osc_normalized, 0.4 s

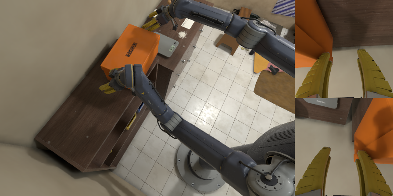R 927 48 1092, 61 39 -69, -53 85 2, 75. L 721 429 1093, 58 31 -75, -50 87 -2, 76. Camera 300 492 1812, 31 -22 -93, -57 -82 1

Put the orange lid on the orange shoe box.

[0.000, -0.001, -0.105, 0.000, 0.000, 0.000, -0.39, 0.000, -0.002, -0.106, 0.000, 0.000, 0.000, -0.40]
